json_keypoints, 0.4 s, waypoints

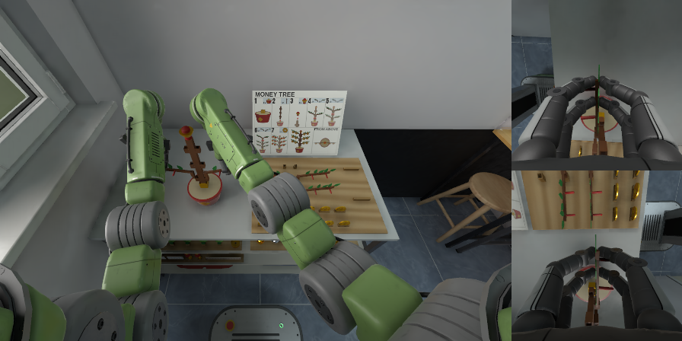R 568 75 210, -2 -19 -98, -100 -1 2, 0, tips 19 -6 146, 18 8 146, -18 8 146, -18 -7 146. L 567 338 213, -2 20 -98, 100 2 -2, 0, tips 19 8 146, 18 -7 146, -18 -6 146, -18 9 146. Base. Head 0 52. Camera 108 2 789, 61 0 -79, 0 -100 0
{"right": {"points": [570.0, 97.7, 327.8, 578.1, 75.1, 209.8, 558.1, 75.0, 210.1], "thumb": [18.6, -6.4, 145.7], "index": [18.4, 8.5, 146.3], "middle": [-18.4, 7.7, 145.9], "ring": [-18.4, -7.4, 146.0]}, "left": {"points": [569.8, 313.7, 330.5, 577.1, 338.4, 212.8, 557.1, 338.0, 213.2], "thumb": [18.6, 7.8, 146.0], "index": [18.4, -7.1, 146.1], "middle": [-18.4, -6.3, 146.4], "ring": [-18.4, 8.7, 145.9]}, "base": [0.0, 0.0, 0.000], "head": [0.000, 0.909]}

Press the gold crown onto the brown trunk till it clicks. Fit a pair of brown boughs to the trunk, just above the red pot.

{"right": {"points": [579.9, 101.3, 324.6, 587.8, 78.7, 206.6, 567.8, 78.4, 207.0], "thumb": [18.5, 23.6, 125.4], "index": [18.4, -34.6, 113.8], "middle": [-18.4, -33.1, 114.9], "ring": [-18.4, 31.6, 118.0]}, "left": {"points": [578.2, 311.6, 327.4, 585.7, 336.1, 209.7, 565.7, 336.0, 210.1], "thumb": [18.5, -23.0, 125.2], "index": [18.4, 34.5, 114.4], "middle": [-18.4, 36.7, 112.4], "ring": [-18.4, -30.4, 117.4]}, "base": [0.1, 0.1, 0.000]}
